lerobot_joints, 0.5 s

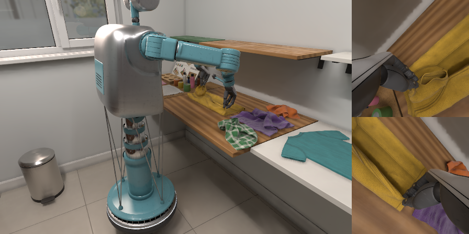R joints 85 36 -103 87 67 -61 59, 519 -188 834, -37 0 -93, 93 0 -37, 0, tips 15 38 125, 22 50 126, 6 49 124. L joints 94 25 -107 82 66 -60 67, 571 121 887, -22 0 -97, -97 1 22, 0, tips 16 -40 125, 22 -52 126, 4 -47 124. Torso joints 314. Base. Camera -348 -1116 1328, 45 79 -41, 87 -50 -2
{"right_j1.pos": 85.1, "right_j2.pos": 36.0, "right_j3.pos": -103.0, "right_j4.pos": 86.7, "right_j5.pos": 67.0, "right_j6.pos": -61.3, "right_j7.pos": 59.3, "right_grip.pos": 0, "right_thumb_x.pos": 15.0, "right_thumb_y.pos": 38.5, "right_thumb_z.pos": 125.4, "right_index_x.pos": 21.7, "right_index_y.pos": 49.9, "right_index_z.pos": 125.5, "right_middle_x.pos": 6.0, "right_middle_y.pos": 49.0, "right_middle_z.pos": 124.1, "left_j1.pos": 93.8, "left_j2.pos": 25.0, "left_j3.pos": -107.2, "left_j4.pos": 82.1, "left_j5.pos": 66.4, "left_j6.pos": -59.8, "left_j7.pos": 67.1, "left_grip.pos": 0, "left_thumb_x.pos": 15.5, "left_thumb_y.pos": -39.8, "left_thumb_z.pos": 125.3, "left_index_x.pos": 22.0, "left_index_y.pos": -51.7, "left_index_z.pos": 126.1, "left_middle_x.pos": 4.0, "left_middle_y.pos": -47.1, "left_middle_z.pos": 124.0, "t1.pos": 314.5, "forward.pos": 0.0, "left.pos": 0.0, "turn_left.pos": 0.0}

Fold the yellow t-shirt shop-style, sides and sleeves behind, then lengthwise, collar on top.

{"right_j1.pos": 83.5, "right_j2.pos": 31.8, "right_j3.pos": -102.0, "right_j4.pos": 77.1, "right_j5.pos": 73.2, "right_j6.pos": -61.8, "right_j7.pos": 51.7, "right_grip.pos": 0, "right_thumb_x.pos": 20.2, "right_thumb_y.pos": 80.1, "right_thumb_z.pos": 102.8, "right_index_x.pos": 17.7, "right_index_y.pos": 23.3, "right_index_z.pos": 111.2, "right_middle_x.pos": 4.9, "right_middle_y.pos": 38.3, "right_middle_z.pos": 117.8, "left_j1.pos": 89.0, "left_j2.pos": 18.0, "left_j3.pos": -107.0, "left_j4.pos": 64.4, "left_j5.pos": 72.3, "left_j6.pos": -55.4, "left_j7.pos": 56.0, "left_grip.pos": 0, "left_thumb_x.pos": 20.5, "left_thumb_y.pos": -81.0, "left_thumb_z.pos": 101.8, "left_index_x.pos": 18.1, "left_index_y.pos": -24.4, "left_index_z.pos": 111.8, "left_middle_x.pos": 5.2, "left_middle_y.pos": -36.9, "left_middle_z.pos": 117.6, "t1.pos": 314.7, "forward.pos": 0.0, "left.pos": 0.0, "turn_left.pos": 0.0}
